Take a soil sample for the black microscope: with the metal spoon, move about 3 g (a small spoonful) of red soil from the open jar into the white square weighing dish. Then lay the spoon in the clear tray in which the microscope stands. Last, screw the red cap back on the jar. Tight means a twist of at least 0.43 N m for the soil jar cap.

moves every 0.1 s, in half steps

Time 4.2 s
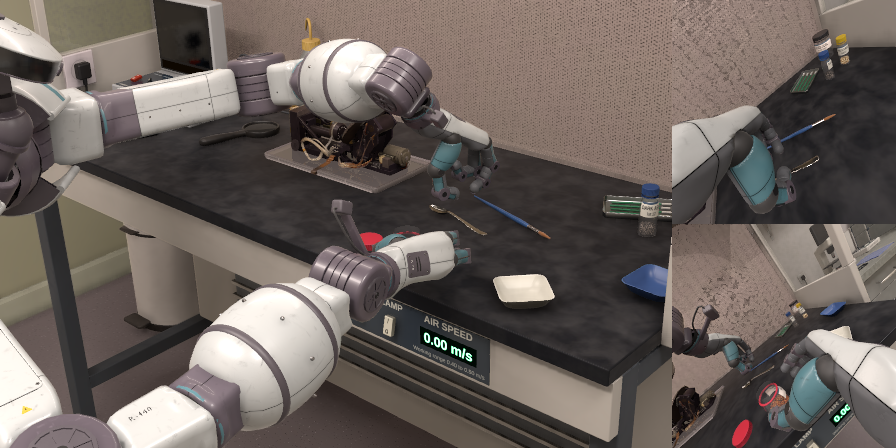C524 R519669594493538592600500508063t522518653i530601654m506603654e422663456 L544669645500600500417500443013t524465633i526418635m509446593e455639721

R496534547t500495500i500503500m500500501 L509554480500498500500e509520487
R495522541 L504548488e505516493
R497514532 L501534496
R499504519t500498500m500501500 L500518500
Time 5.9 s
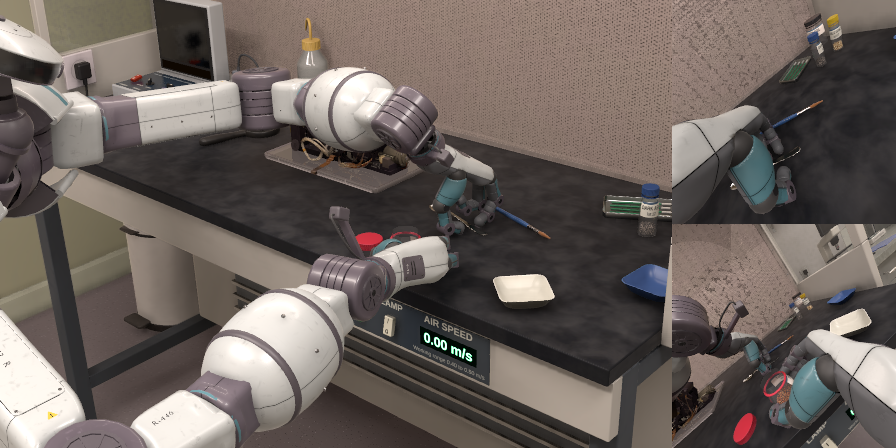C524 R518674604493538592600500508049t522521654i530591655m506590655e426668461 L546682642500600500418500443013t524465633i526418635m509446593e456645719

Rt500499500i500495500m500499499
Ri500495500m500500499
Rt500502499i500499500m500498499
Rt500507499m500497500 Li499499501
Rt501517498i500494499m500493499 Lt500497500i500502501
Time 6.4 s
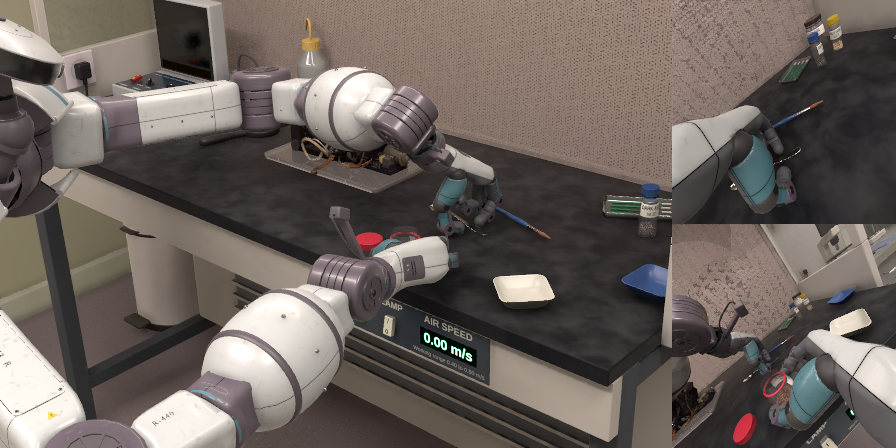C524 R518674604493538592600500508047t522521653i530589655m506589655e426668461 L546682642500600500418500443013t524465633i526419635m509446593e456645719

Rt501527495i500486496m500490497 Lt500495500i500504500
Rt502531493i500481495m500488496 L500502500i501505500
Li501505500
Rt502531492m500487496 Li501505500
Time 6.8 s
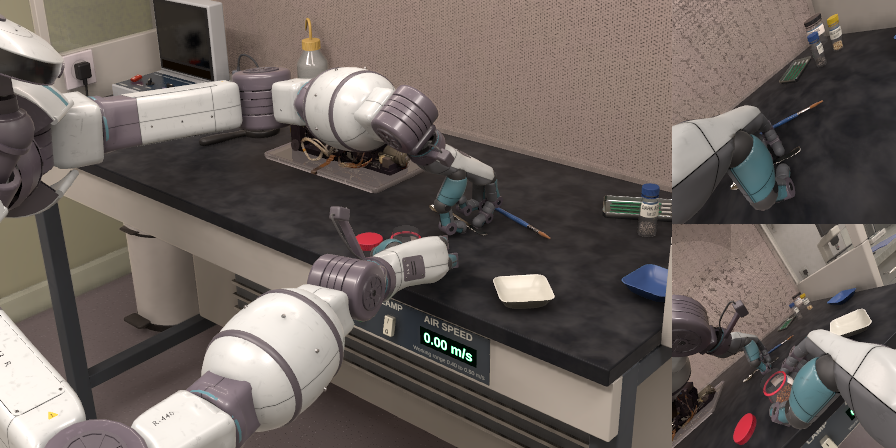C524 R518674604493538592600500508044t522523653i530587654m506588654e426668461 L546682642500600500418500443005t524460633i527424635m509446593e456645719

Ri499482495 Lt500499500i500504500
Lt500498500i500504500
Lt500497500i500504500
Lt500496500i501504501
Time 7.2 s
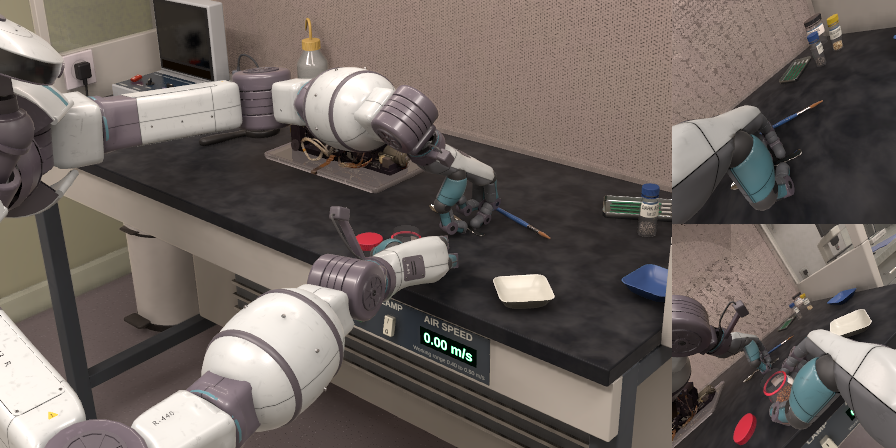C524 R518674604493538592600500508044t522524653i530587654m505588654e426668461 L546682642500600500418500443000t524458633i527429635m509446593e456645719

Lt500496500i501504501
Lt500496500i501504501
Lt500496500i500504500
Lt500496500i500503500
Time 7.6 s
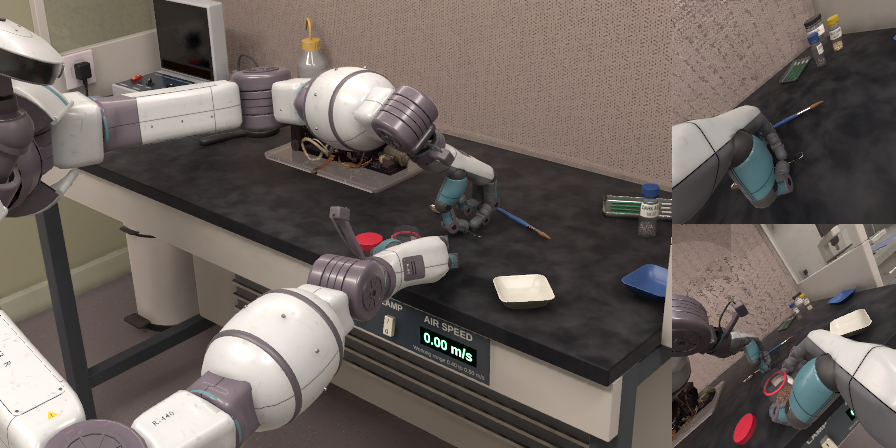C524 R518674604493538592600500508044t522524653i530588654m505588654e426668461 L546682642500600500418500443000t524455634i528432636m509446593e456645719

Rt501530492m501487496 Lt500499499i500502499m500500499
Lt501498498i501503498m500500497
L500504500m500501496
Lt501495498i501504498m500500496
Lm500500496
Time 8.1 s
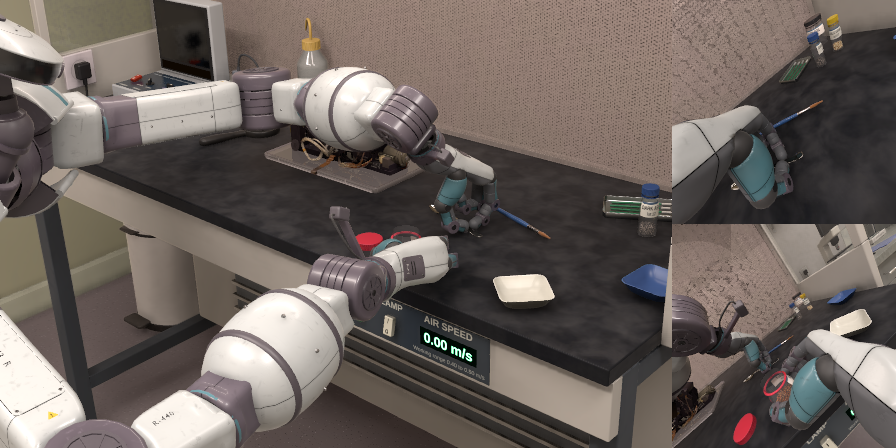C524 R518674604493538592600500508044t522523653i530587654m505588654e426668461 L546682642500600500418500443000t524455633i528433635m509446590e456645719

hold
hold
R500484500 L500494500
R500466500 L500484500
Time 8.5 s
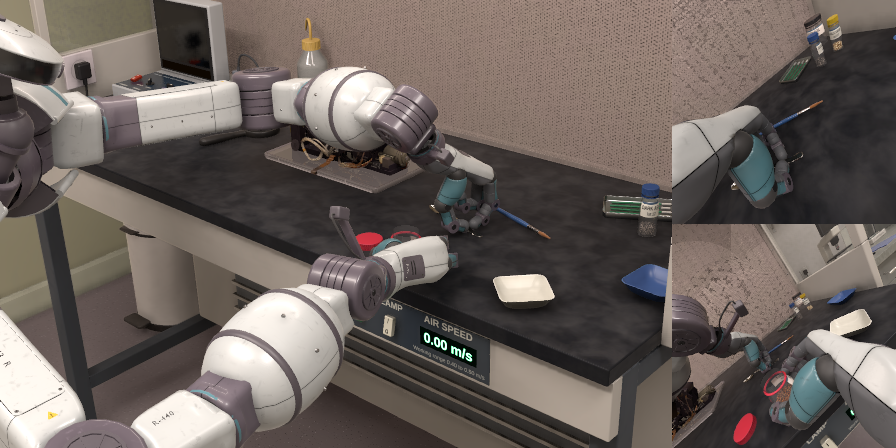C524 R518674604493538592600500508044t522523653i529587654m505588654e426668461 L546682642500600500418500443000t524454634i528433635m509446587e456645719

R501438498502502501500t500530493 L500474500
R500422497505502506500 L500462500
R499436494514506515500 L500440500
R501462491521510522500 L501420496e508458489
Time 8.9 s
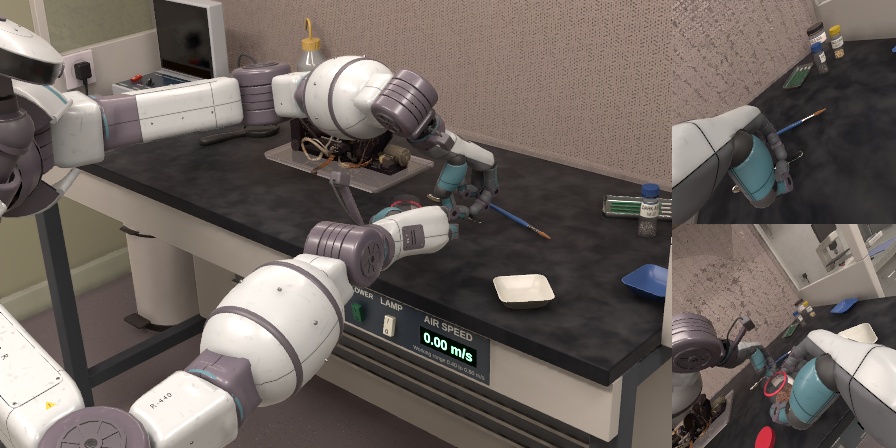C524 R518660603493533594600505505044t521523653i529587654m505588654e427664461 L546674642500600500418500443000t524454634i528433636m509446587e457641718

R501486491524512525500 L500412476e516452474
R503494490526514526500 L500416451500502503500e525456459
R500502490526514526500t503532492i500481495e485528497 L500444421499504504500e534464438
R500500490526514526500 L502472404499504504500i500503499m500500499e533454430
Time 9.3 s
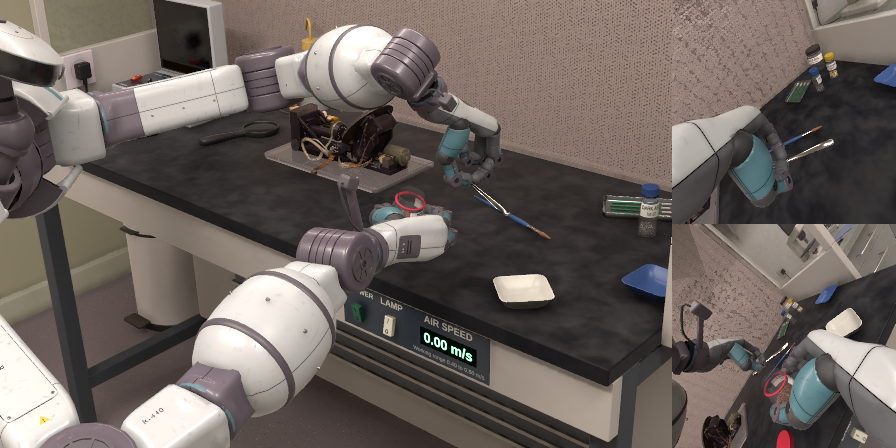C524 R519657601498514599597524498044t521523653i530587654m505588654e424669460 L545658632498600499417498444000t525453633i528435635m509446586e461632710

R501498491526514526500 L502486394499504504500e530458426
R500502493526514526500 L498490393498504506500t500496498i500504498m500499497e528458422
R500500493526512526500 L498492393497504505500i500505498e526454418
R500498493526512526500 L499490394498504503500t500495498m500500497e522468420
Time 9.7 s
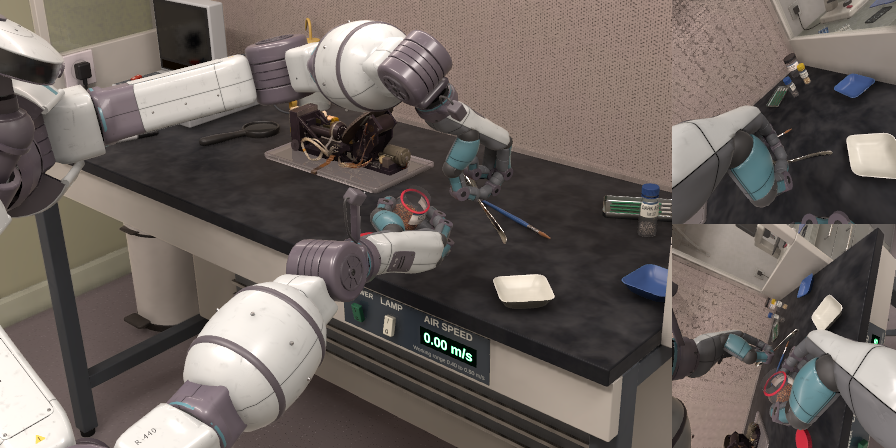C524 R519656600507496600590542495044t522523653i530587654m505588654e421676461 L546655609494600498416494446000t524452633i528435635m509445584e468622693

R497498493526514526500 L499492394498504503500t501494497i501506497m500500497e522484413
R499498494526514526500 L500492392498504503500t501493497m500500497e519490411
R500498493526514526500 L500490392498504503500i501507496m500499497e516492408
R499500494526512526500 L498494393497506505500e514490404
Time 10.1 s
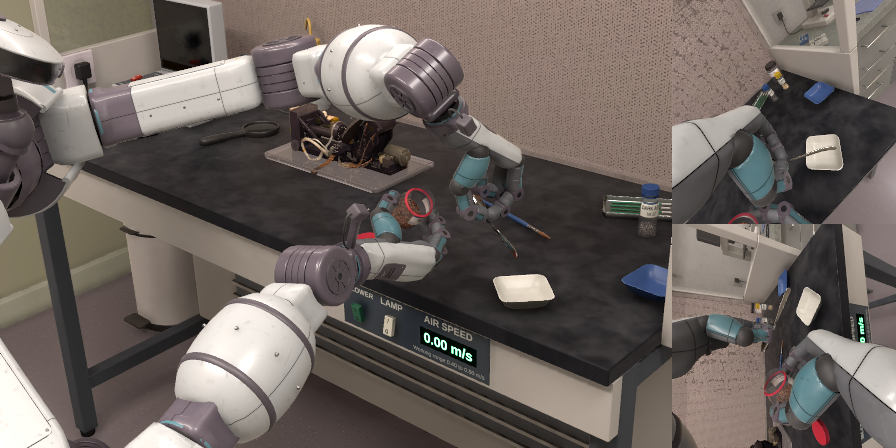C524 R520655598520480596580560496044t522523653i530587654m505588654e419686463 L545653586491600497414491449000t524452633i528435635m509445581e472620673

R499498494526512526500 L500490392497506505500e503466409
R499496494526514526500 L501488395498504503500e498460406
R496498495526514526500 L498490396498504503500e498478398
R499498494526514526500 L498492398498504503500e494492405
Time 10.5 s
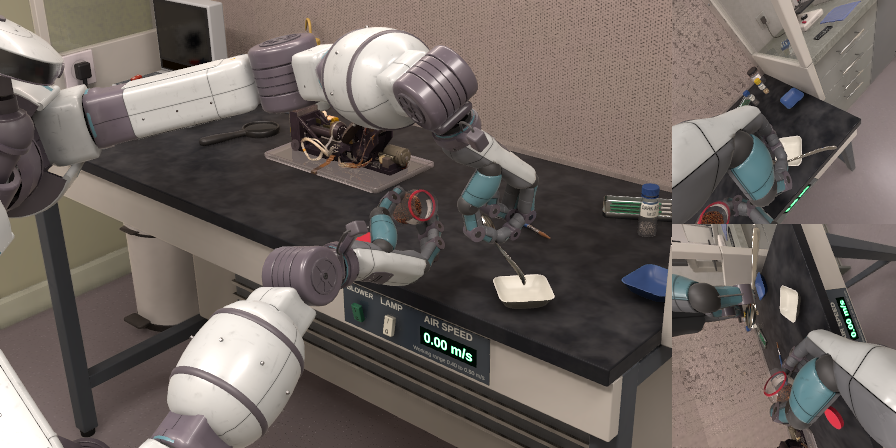C524 R520654596534467588567574501044t522523653i530587654m505588654e416696468 L545651564487599496413486452000t524452633i528436635m509444580e473614652

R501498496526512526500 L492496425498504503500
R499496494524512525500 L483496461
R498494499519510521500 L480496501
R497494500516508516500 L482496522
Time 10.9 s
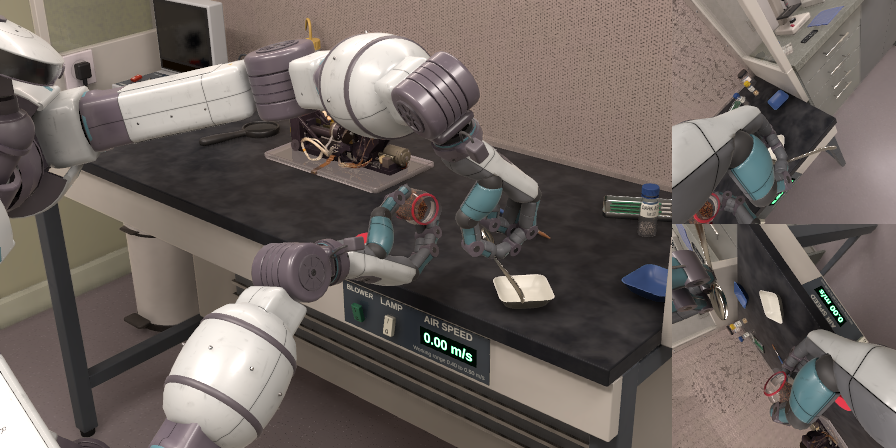C524 R520653594548460578553584510044t522523653i530587654m505588654e415704474 L542650554485599496412485454000t524452633i528436635m509444580e472613643

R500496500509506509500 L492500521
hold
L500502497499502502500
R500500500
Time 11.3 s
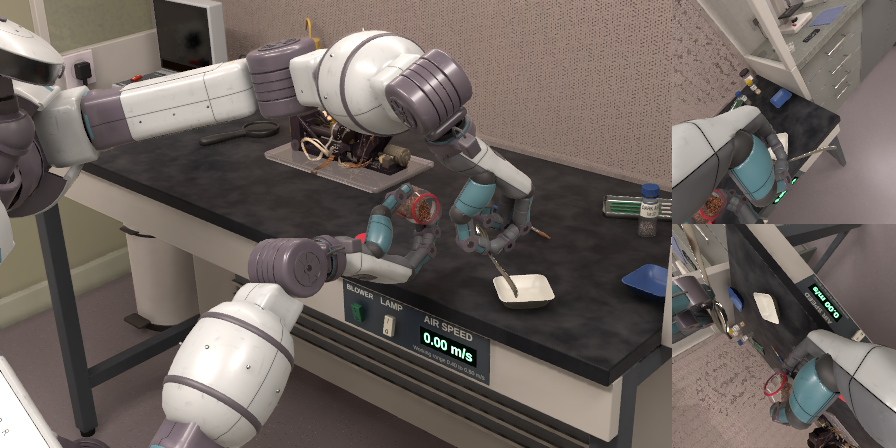C524 R521653594552459575550586512044t522523653i530587654m505588654e415706476 L541650556485599495412484455000t524452633i528436635m509444580e472614647

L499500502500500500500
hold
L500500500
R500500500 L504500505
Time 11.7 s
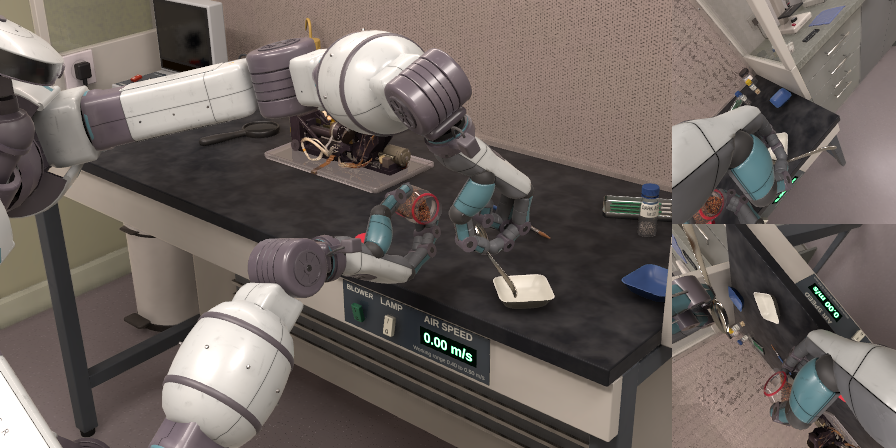C524 R521653594552459575550586512044t522523653i530587654m505588654e415706476 L541650556485599495412484455000t524452633i528436635m509444580e472614647

L510500517497498500500
L522502538496496499500
L533504560493494500500
L543506577493492500500e502508560
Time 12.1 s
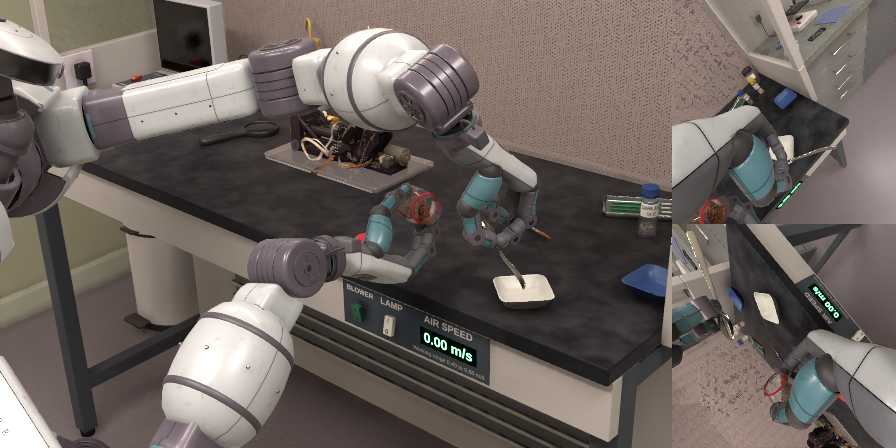C524 R521653594552459575550586512044t522523653i530587654m505588654e415706476 L545651563485599492413483453000t524452633i528436635m509444580e473615653

L545506588493492500500e499508570
Re502498497 L540508592491492499500e497512577
L529518597490492500500e497520584
L518516599491492499500
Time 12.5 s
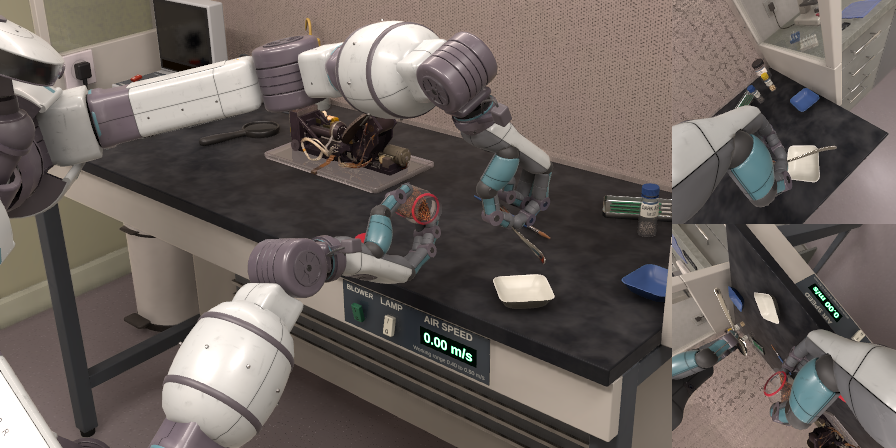C524 R521652594552459575550586512044t522523653i530587654m505588654e416706475 L554653582486598485416480449000t524452633i528436635m509444580e472618669

L503528600493492500500
L495526597493492500500
L491530596494494501500e478522593
L488532597494494501500e474520592
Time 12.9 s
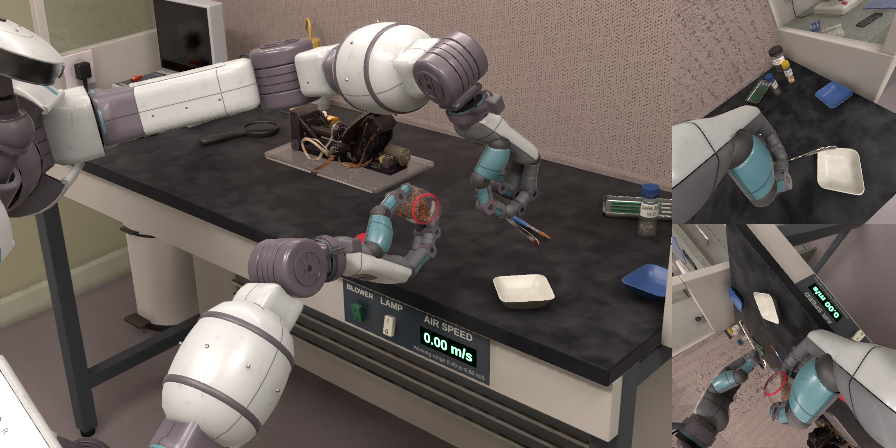C524 R521653594552459575550586512044t522523653i530587654m505588654e415706475 L553659603488597479419478445000t524452633i528436635m509444580e469624690

L485530597494494501500e468524593
L483542586494494501500e471536582
L484552567494496501500e471534568
R500502500502500501500 L484558543e479532547
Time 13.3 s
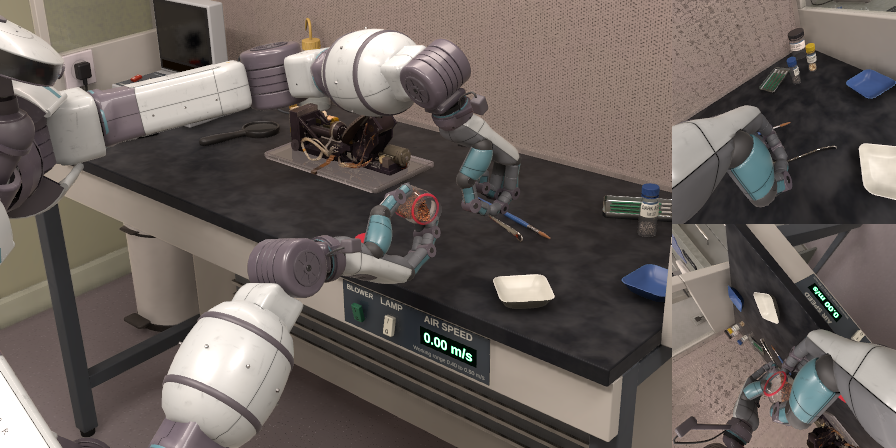C524 R520653594552459575550586512044t522523653i530587654m505588654e415706475 L550666619489596475421476443000t524452633i528436635m509444580e462631707

L485550521e488524528
L487548508e494524515
L492536504
L495522504
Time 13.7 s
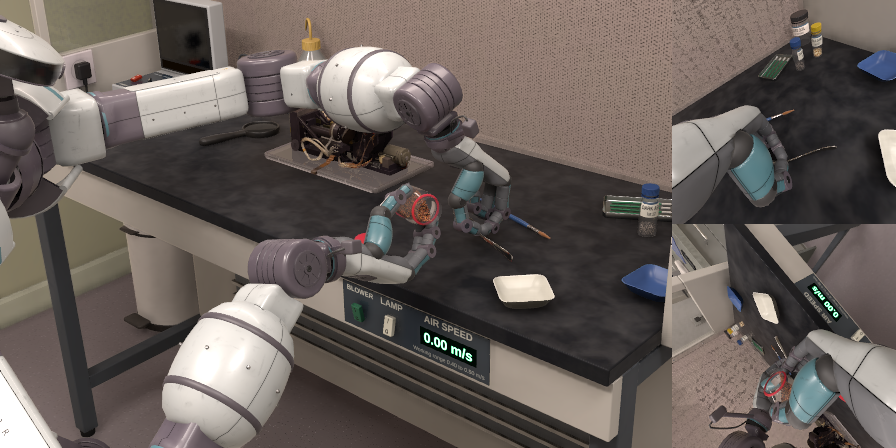C524 R521653594552459575550586512044t522523653i530587654m505588654e415706476 L548677624489596474421476443000t524452633i528436635m509444580e460635712

hold
R500498500 L498502499
hold
hold
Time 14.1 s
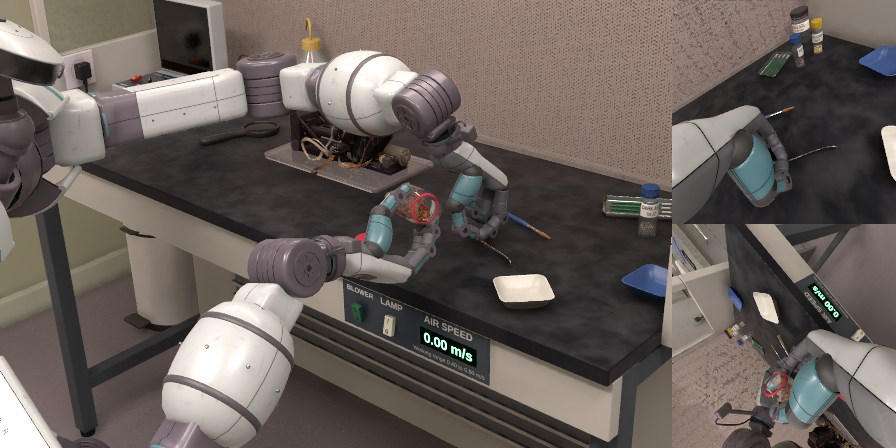C524 R521653594552459575550586512044t522523653i530587654m505588654e416706476 L547679624489596474421476443000t524452633i528436635m509444580e460636713

hold
hold
L498502499
L500506500
L500508500
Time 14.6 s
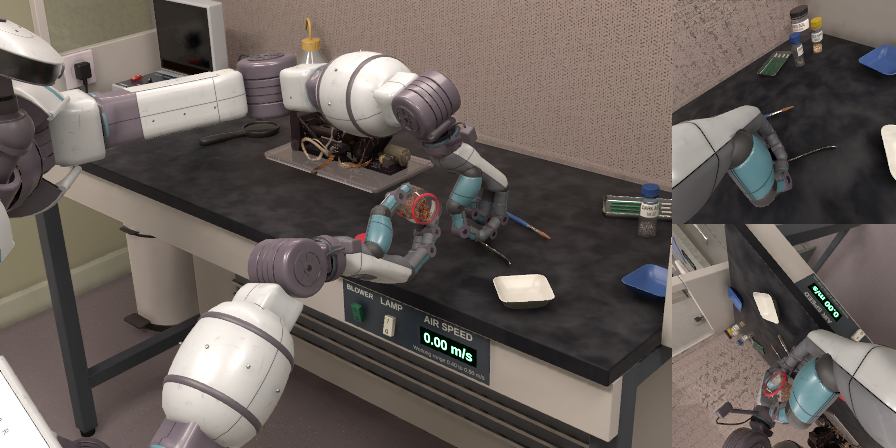C524 R521653594552459575550586512044t522523653i530587654m505588654e416706476 L547679624489596474421476443000t524452633i528436635m509444580e460637712

L500508500
L500508500
L500508500
L500508500
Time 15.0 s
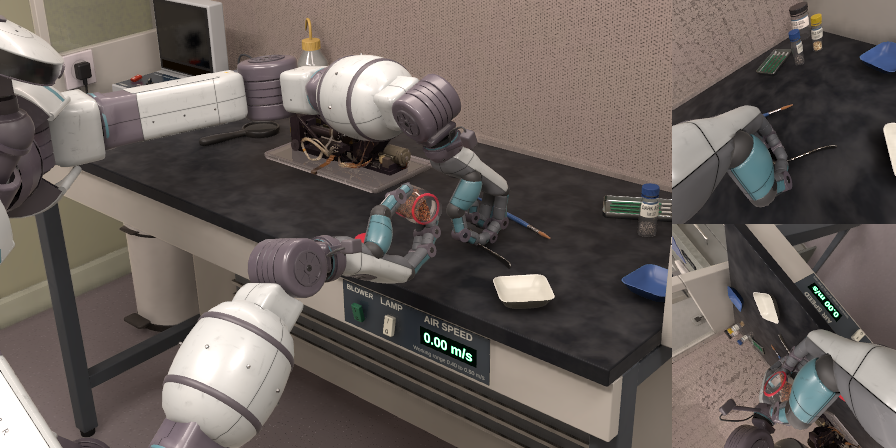C524 R521653594552459575550586512044t522523653i530587654m505588654e416706476 L547681624489596474421476443000t524452633i528436635m509444580e460637713

L500500500
Lt501496498i501506496m500500499
Lt501498500i501504497m500500501
hold
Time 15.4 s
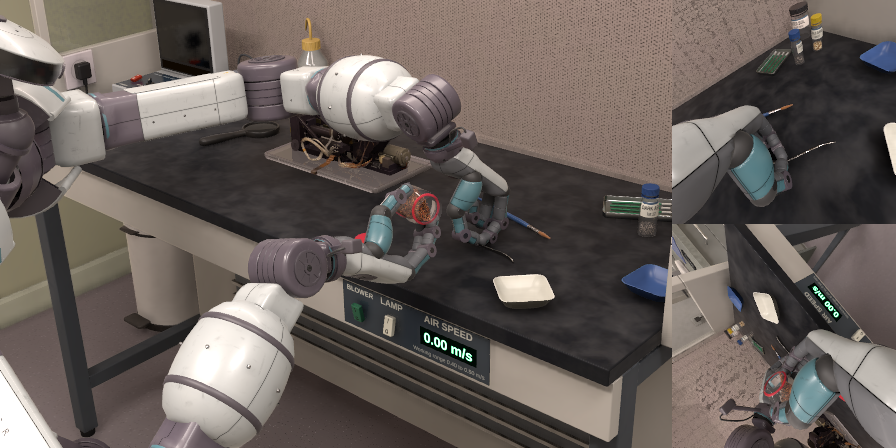C524 R521653594552459575550586512044t522523653i530587654m505588654e416706476 L547681624489596474421476443000t524451632i528436635m509444579e460638713

L500498500m500501504
hold
L501498498499500502500
L501498498494502508500m500500502
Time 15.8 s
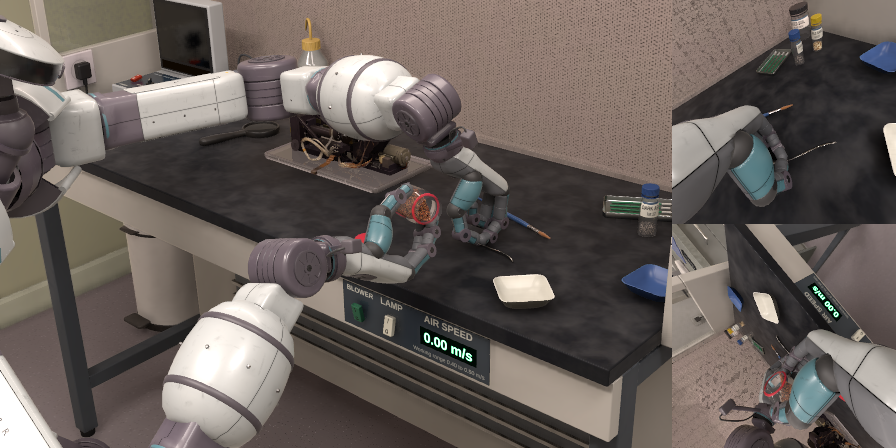C524 R521653594552459575550586512044t522523653i530587654m505588654e416706476 L547681624488596474421475443000t524451633i528436635m509445583e460638712

L503496500490506515500
L506492499486508520500
L506490499484510526500
L506492499483512527500
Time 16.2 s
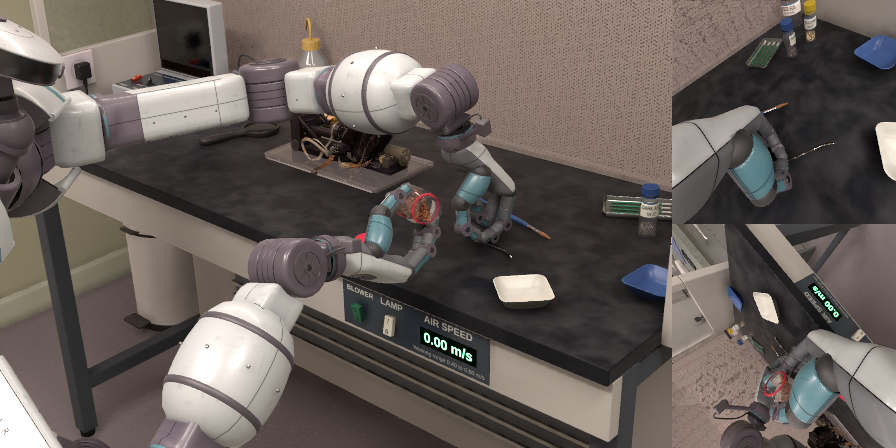C524 R521653594552459575550586512044t522523653i530587654m505588654e416706476 L547679623473590466423459451000t524451633i528436635m509445584e461639710

L506494499483512527500
L505494496481512526500
L505492496483510524500
L504494498488508521500
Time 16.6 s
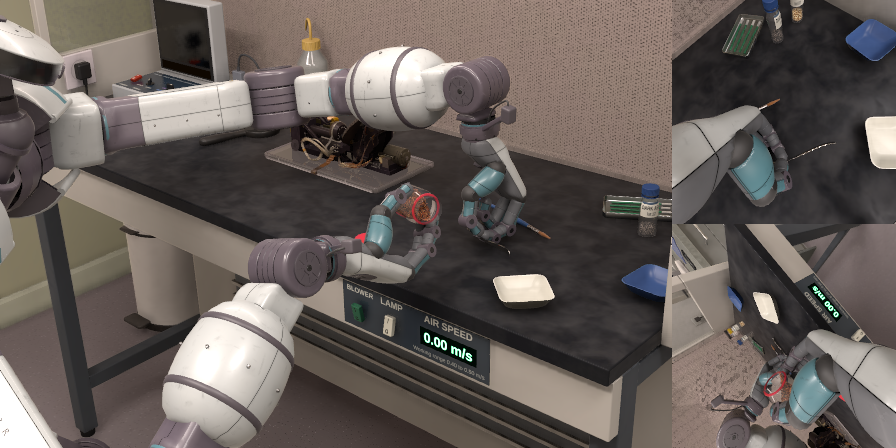C524 R521653594552459575550586512044t522523653i530587654m505588654e416706476 L547678623454578458429439464000t524451633i528436636m509445584e464641705

L502496497491506513500
hold
hold
hold
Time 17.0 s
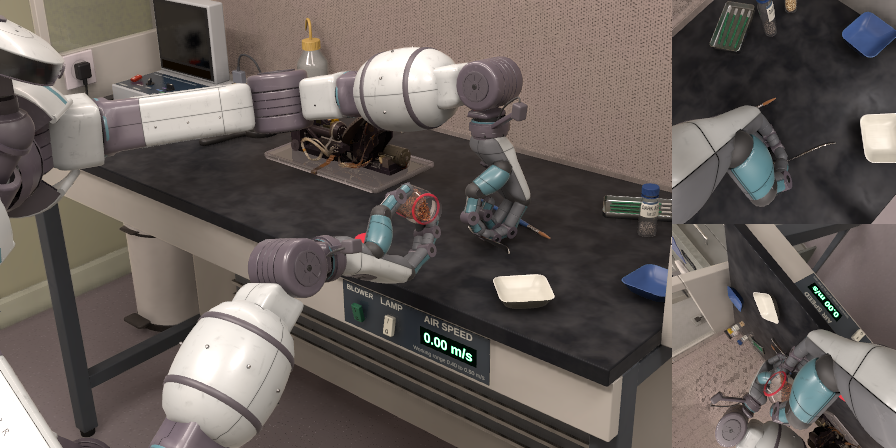C524 R521653594552459575550586512044t522523653i530587654m505588654e416706476 L547677622448573457432433469000t524451633i528436636m509445584e465641703

L502496501t500499500i500502498
L503494502502500501500t500499500i500501500
L506492502t500501500i500499500
L507492500e501486496
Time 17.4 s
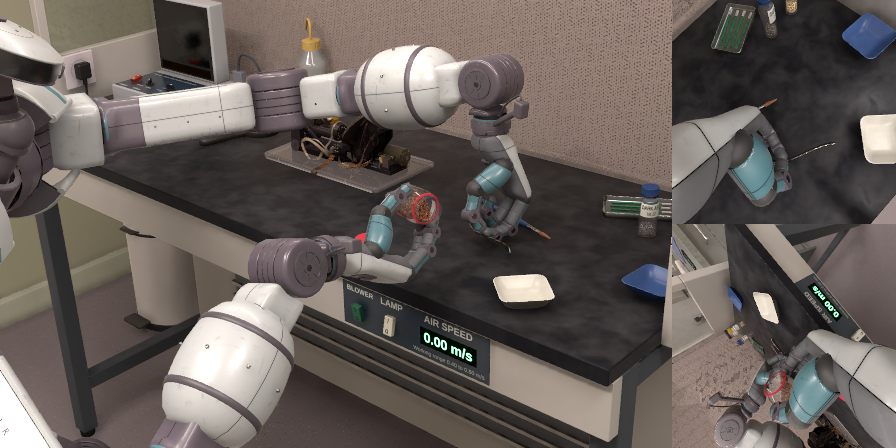C524 R521653594552459575550586512044t522523653i530587654m505588654e416706476 L548676622447573457433433468000t524451633i528435636m509445584e465641702

L510488503t500502500i500499500
L509484504501500498500t500502500i500498500
L506480502503502492500t500505500i499495500
L503476500506504487500t500508501i499489499m500500504
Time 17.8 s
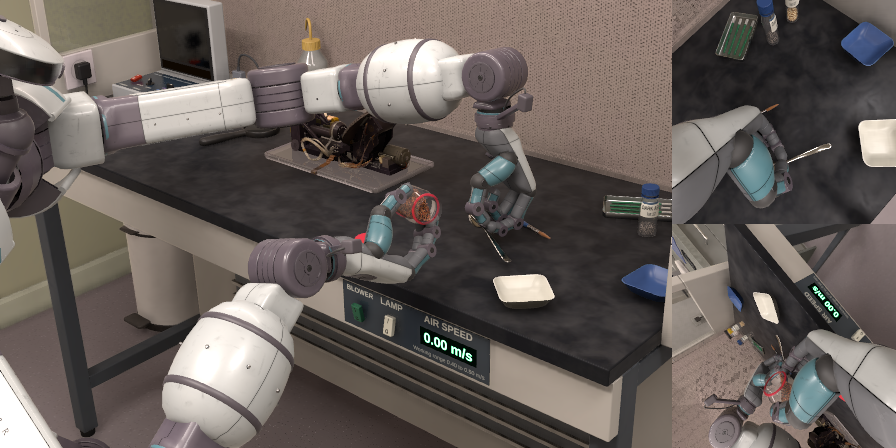C524 R521653594552459575550586512044t522523653i530587654m505588654e415706476 L550673623449575458431435468000t524454633i528433636m509445584e465638701

L502476494514506480500t500511500i498488499m500501506
L502480484517508476500t500512502i499488500m500500506
L502490477517508473500t500507500i499493500m500500505
L501502474518508471500t500502500
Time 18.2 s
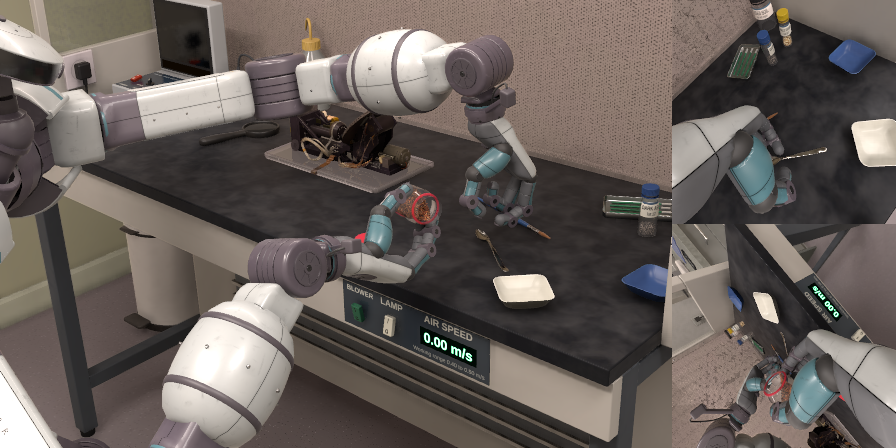C524 R521653594552459575550586512044t522523653i530587654m505588654e415706476 L551669621460587469420451465014t524466634i526419635m509446591e465634702

L504506473518510471500
L502506472517510473500
L502506472517508473500e501486496
L502508472518508471500e501486496
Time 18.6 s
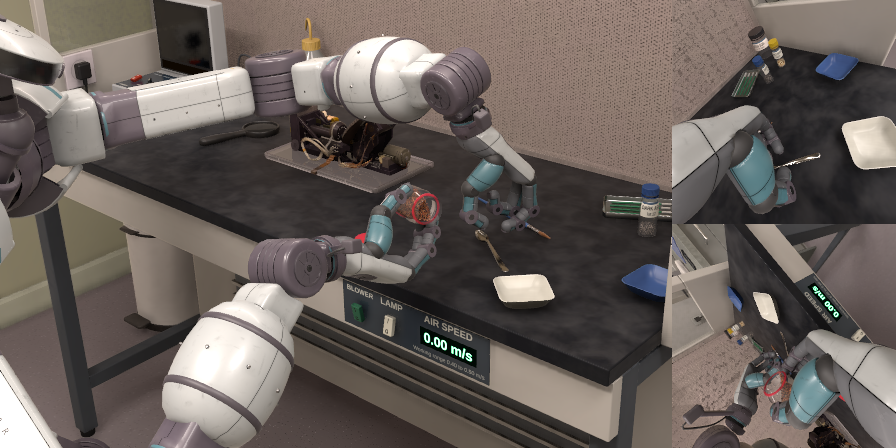C524 R521653594552459575550586512044t522523653i530587654m505588654e415706476 L552671616478596484410473466013t524465633i526418635m509446592e465632701

L502508472518508471500e503486492
L501510474519508474500e503494492
L502506480515508479500
L500506486512506484500
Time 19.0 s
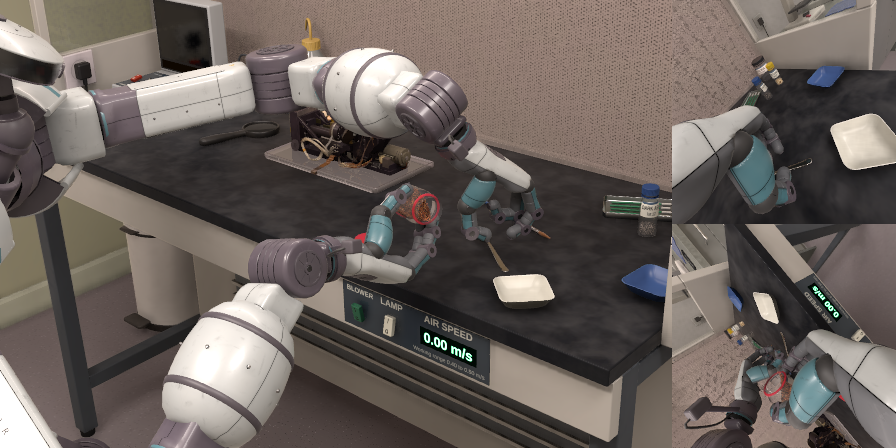C524 R521653594552459575550586512044t522523653i530587654m505588654e415706476 L554673611496600498405495469013t524465633i526418635m509446592e466630700

L500504493
hold
hold
L500500500
hold
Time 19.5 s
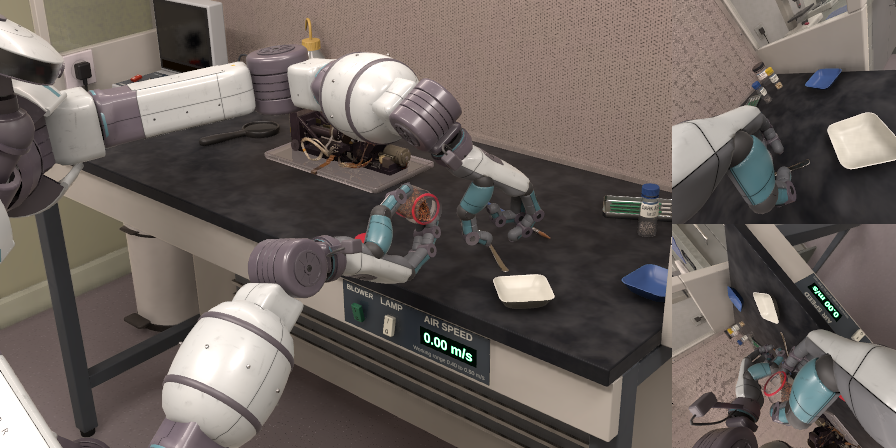C524 R521653594552459575550586512044t522523653i530587654m505588654e415706476 L554673610499600500404499471013t524465633i526418635m509446592e466630699

L498504499498504499500
L500512497498510499500
L501524498500514500500
L500530500500516500500
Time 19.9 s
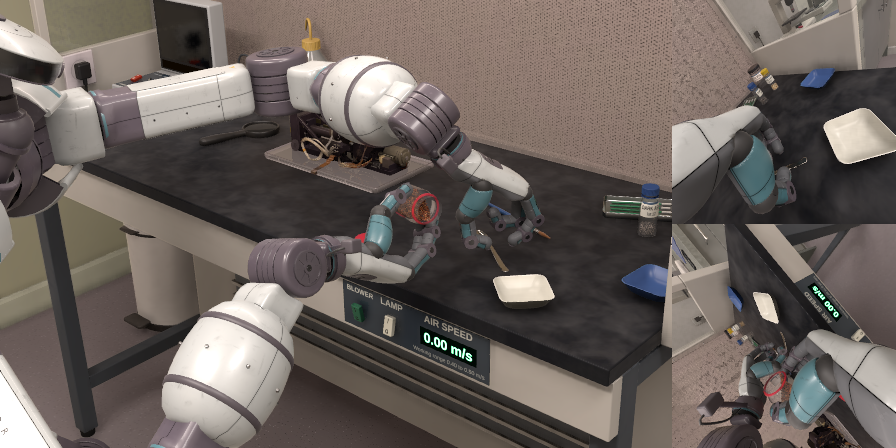C524 R521653594552459575550586512044t522523653i530587654m505588654e415706476 L554675609500600500403500475013t524465633i526418635m509446592e466631701

L500530500
L500522500
L500512500500500500500
L500504500
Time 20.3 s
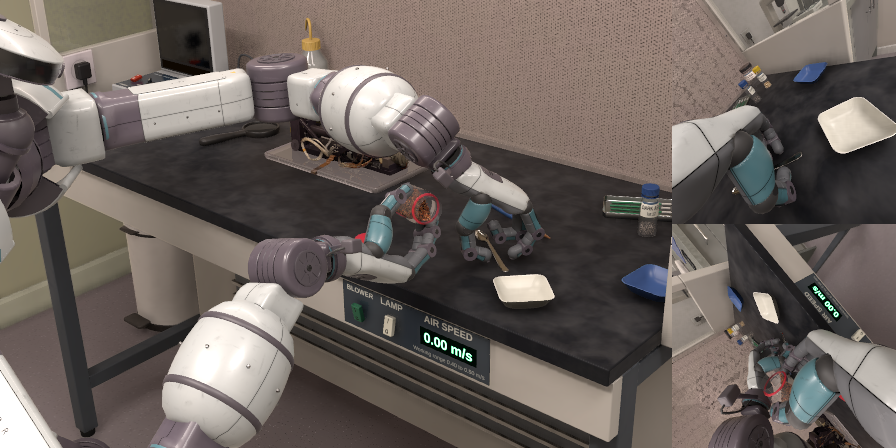C524 R521653594552459575550586512044t522523653i530587654m505588654e415706476 L554680610500600500402500481013t524465633i526418635m509446592e465634702

hold
hold
L500502500
L500506500
L500508500e500496500
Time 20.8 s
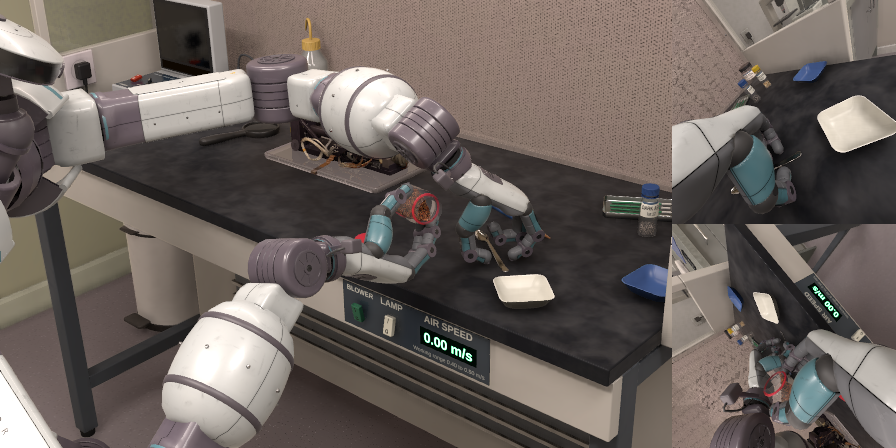C524 R521653594552459575550586512044t522523653i530587654m505588654e415706476 L554681610500600500402500481013t524465633i526418635m509446592e465635702

L500510500
L500508500
L498510499
L500500500
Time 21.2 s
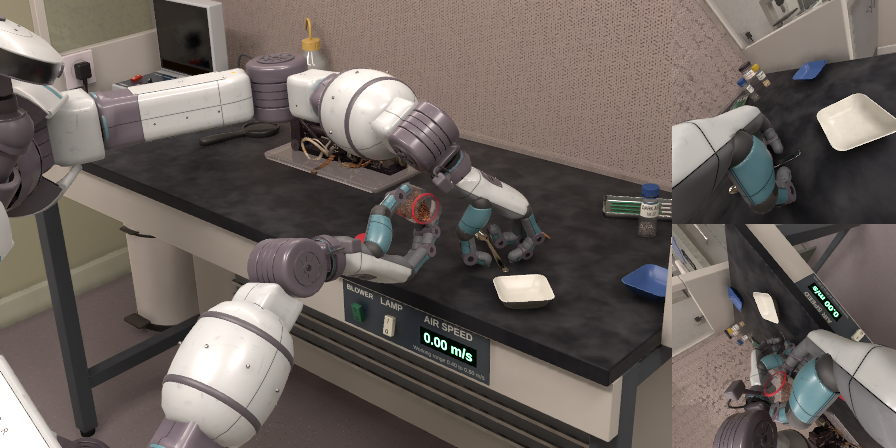C524 R521653594552459575550586512044t522523653i530587654m505588654e415706476 L554682610500600500402500481013t524465633i526418634m509446592e465635702

hold
Li500501501
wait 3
Lt500497500i500503500
L498500499t500495500i500505500
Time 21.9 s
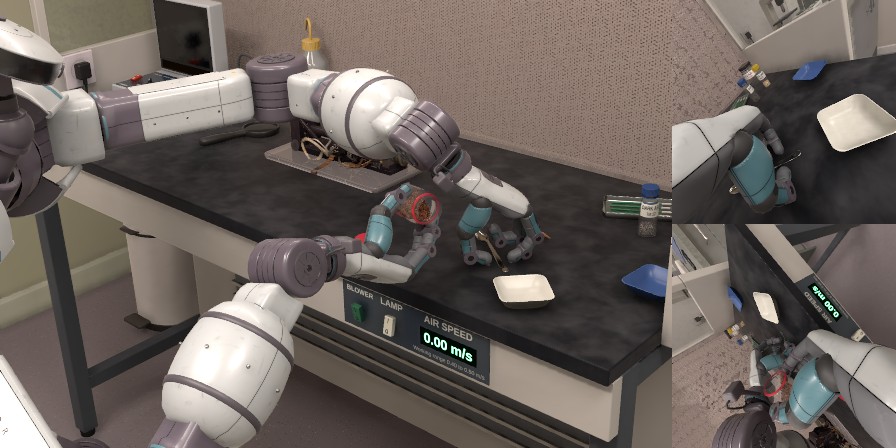C524 R521653594552459575550586512044t522523653i530587654m505588654e415706476 L554682610500600500402500481011t524464633i526420635m509446592e465634702

hold
Li500505500
Li500505500
Lt500499500i501505500
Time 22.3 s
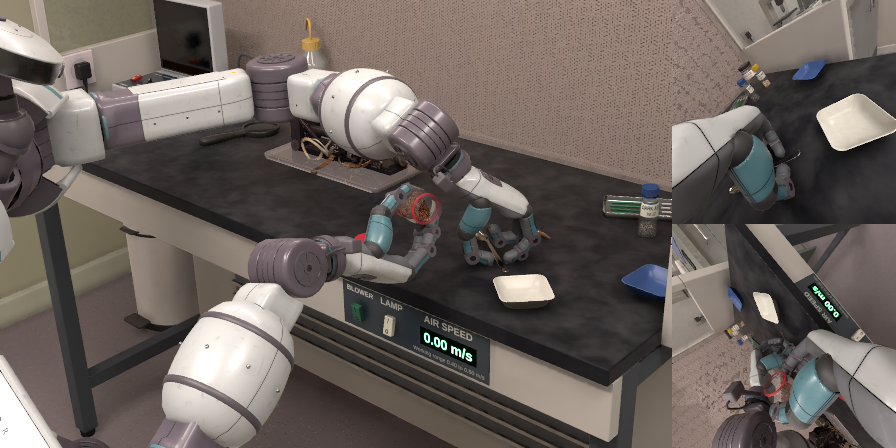C524 R521653594552459575550586512044t522523653i530587654m505588654e415706476 L554682609500600500402500481004t524461633i527426635m509446592e465634702

Lt500497500i501505500
Lt500496500i501505500
Lt500496500i500505500
Lt500496500i500505500
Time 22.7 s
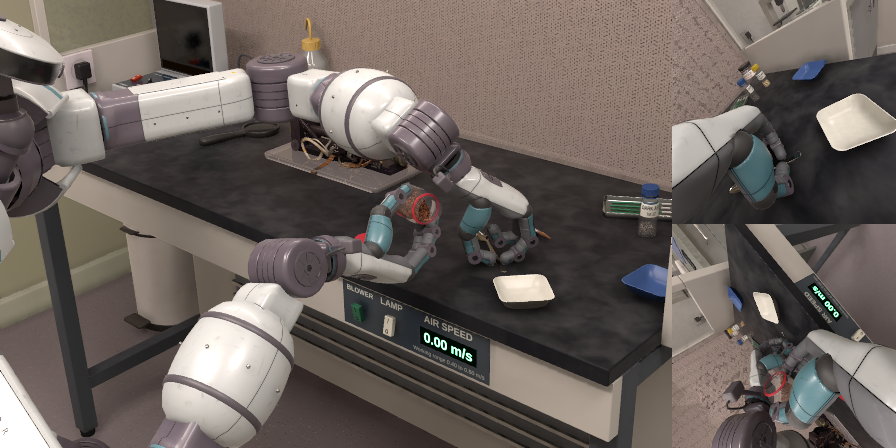C524 R521653594552459575550586512044t522523653i530587654m505588654e415706476 L554682609500600500402500481000t524457633i527432635m509446592e465634702

Lt500496500
L500502500t500496500
Lt500499499i500501499
Lt501497498i501504498m500500498
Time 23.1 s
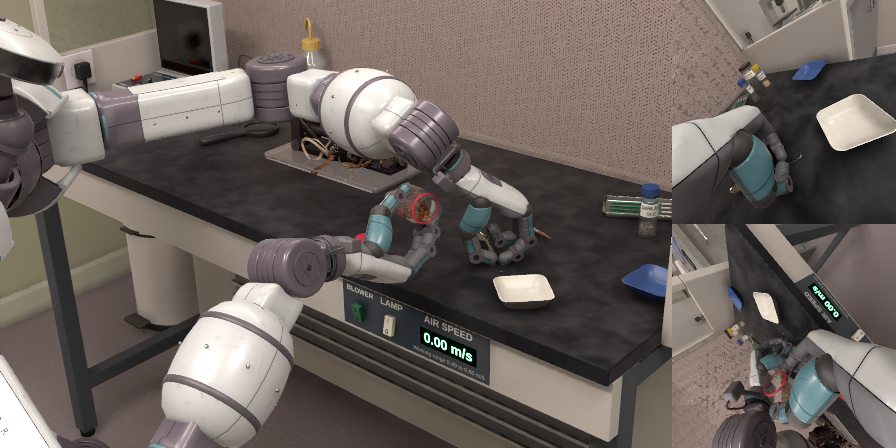C524 R521653594552459575550586512044t522523653i530587654m505588654e415706476 L554682609500600500402500481000t524455634i528433636m509446592e465634702

Lm500500496
Lt501496498
Lm500500496
L500498500m500500497
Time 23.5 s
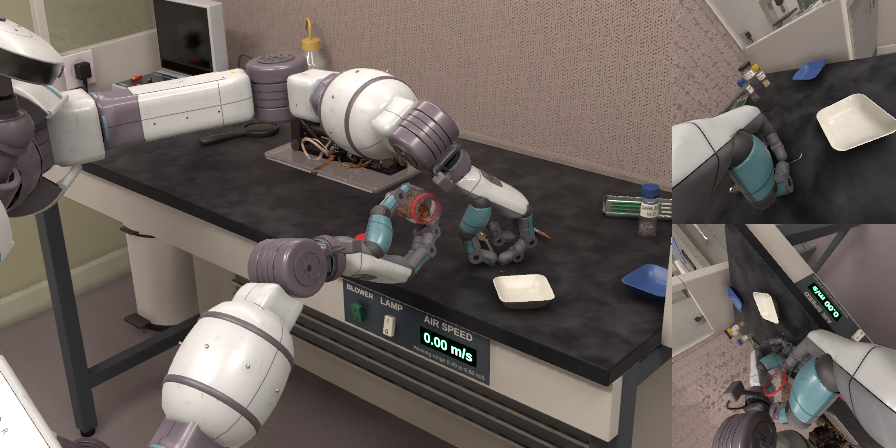C524 R521653594552459575550586512044t522523653i530587654m505588654e415706476 L554682610500600500402500481000t524456634i528434635m509445588e465635702

L500492500
L501482498
L502474497
L505470496
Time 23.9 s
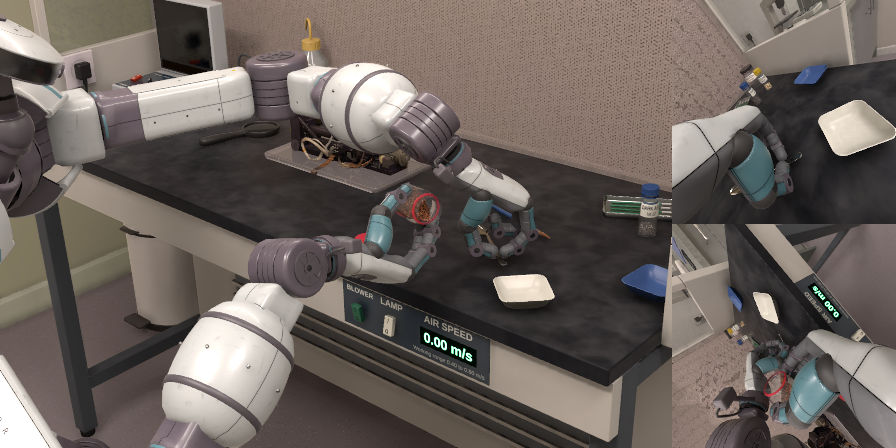C524 R521653594552459575550586512044t522523653i530587654m505588654e415706476 L554679609500600500402500481000t524456634i528434636m509446586e465633702

L506468495
L505472496
hold
hold
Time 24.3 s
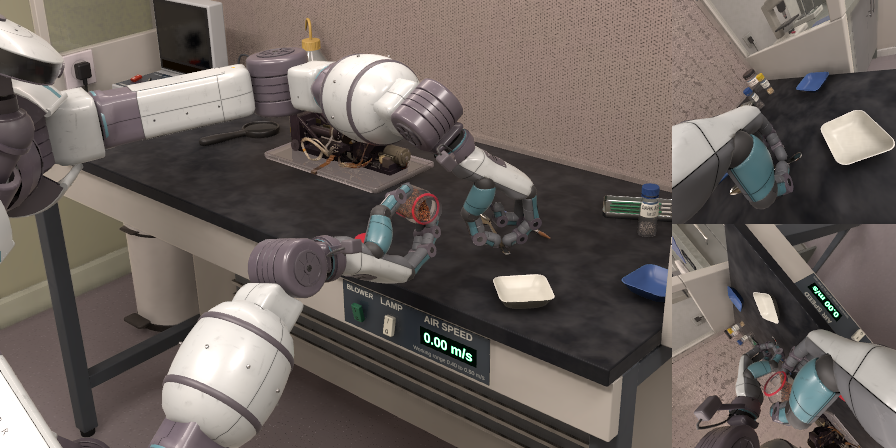C524 R521653594552459575550586512044t522523653i530587654m505588654e415706476 L555674608500600500402500481000t524456634i528434636m509446586e466631700

L500500500
hold
L501496496
L501488488
L502476477500498500500e509478474
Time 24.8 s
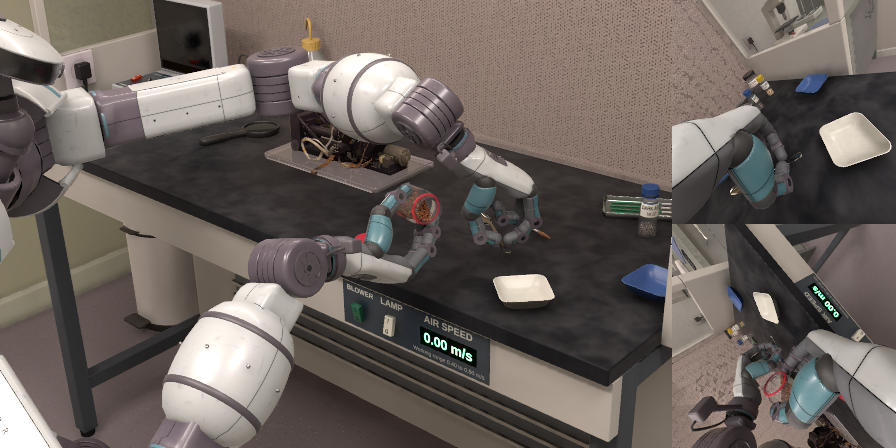C524 R521653594552459575550586512044t522523653i530587654m505588654e415706476 L555672607500600500402500481000t524456634i528434636m509446586e466631699

L504464463500496503500
L503452448500494503500
L502446438500494503500m500500499
L501442430499492504500
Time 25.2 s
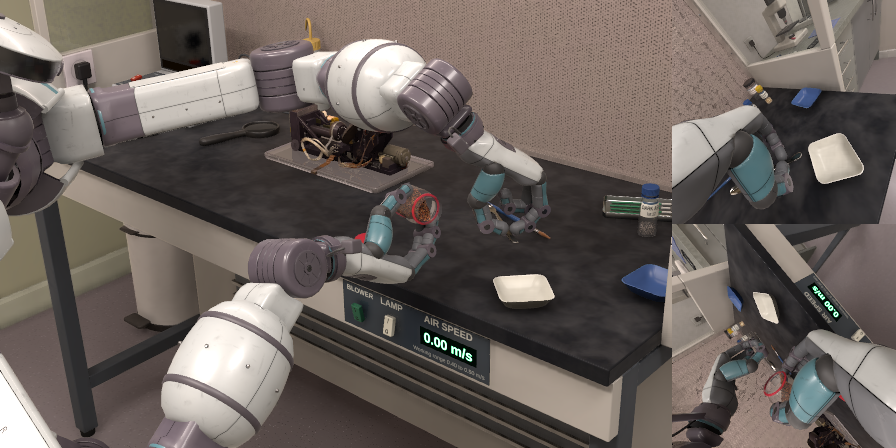C524 R521653594552459575550586512044t522523653i530587654m505588654e415706476 L556662596498600499403497477000t524456634i528434636m509445586e469625689

L497446422499490504500e517462414
L490456414499488504500t501495498i501505498m500500498e514466412
L485466411500488507500e510474409
L480480410500488507500t501494497i501506497m500500497e509480404
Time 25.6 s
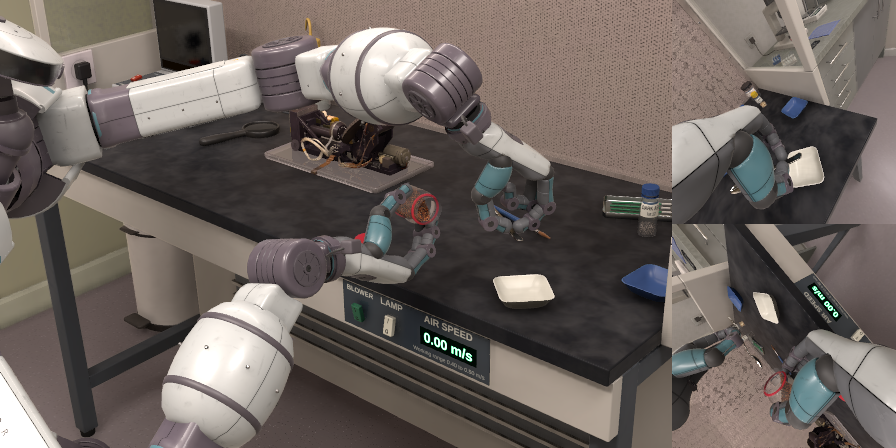C524 R521653594552459575550586512044t522523653i530587654m505588654e415706476 L553654577492600498405492468000t524456634i528434636m509445584e473619670

L479484409500486507500t501493497e503482406
L476486409498486506500t501492496i501507496m500499497e501486405
L474492408500486507500e496494402
L474492423500486507500e494492415
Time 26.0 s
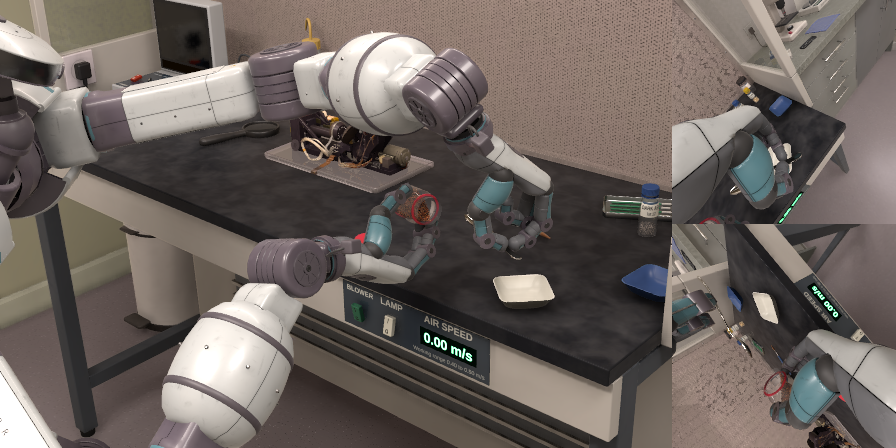C524 R521653594552459575550586512044t522523653i530587654m505588654e415707476 L548651558487599496410486459000t524456634i528434636m509445581e473616649

L468490452499490504500t501491496m500500498e495490455
L464496489499494502500e500498500
L472494512
L483502517
